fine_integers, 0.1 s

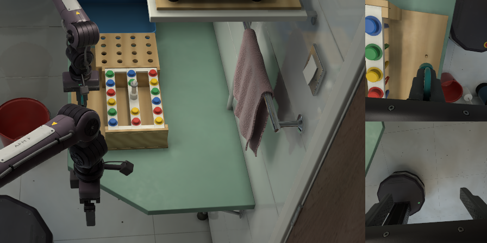R 419 -309 1063, 0 0 -100, 0 -100 0, 110. L 388 195 869, 0 -1 -100, -100 -6 0, 6. Base. Camera 446 -1114 2317, 14 64 -76, 99 -10 9
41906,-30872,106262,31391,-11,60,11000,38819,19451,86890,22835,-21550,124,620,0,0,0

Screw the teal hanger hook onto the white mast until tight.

41916,-30875,106278,31389,-12,70,11000,39334,19519,91238,25443,-18378,-22,0,9,-1,-3
